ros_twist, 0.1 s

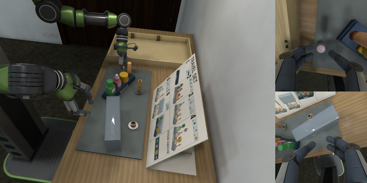R 446 -158 196, 38 10 -92, -18 -97 -18, 26, tips 0 -22 146, 12 21 147, -12 21 146. L 488 286 54, 0 6 -100, 5 -100 -6, 36, tips 0 27 145, 12 -26 147, -12 -26 146. Base. Camera 653 -553 713, -5 69 -72, 99 13 5

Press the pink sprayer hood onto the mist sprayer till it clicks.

right_twist: {linear: {x: -0.067, y: -0.261, z: 0.017}, angular: {x: 0.15, y: -0.01, z: -0.09}}
right_gripper: {position: 0.026}
right_thumb: {thumb_x: 0.000, thumb_y: 0.000, thumb_z: 0.000}
right_index: {index_x: 0.000, index_y: 0.000, index_z: 0.000}
right_middle: {middle_x: 0.000, middle_y: 0.000, middle_z: 0.000}
left_twist: {linear: {x: 0.000, y: 0.000, z: 0.000}, angular: {x: 0.00, y: 0.00, z: 0.00}}
left_gripper: {position: 0.036}
left_thumb: {thumb_x: 0.000, thumb_y: 0.000, thumb_z: 0.000}
left_index: {index_x: 0.000, index_y: 0.000, index_z: 0.000}
left_middle: {middle_x: 0.000, middle_y: 0.000, middle_z: 0.000}
cmd_vel: {linear: {x: 0.000, y: 0.000}, angular: {z: 0.00}}
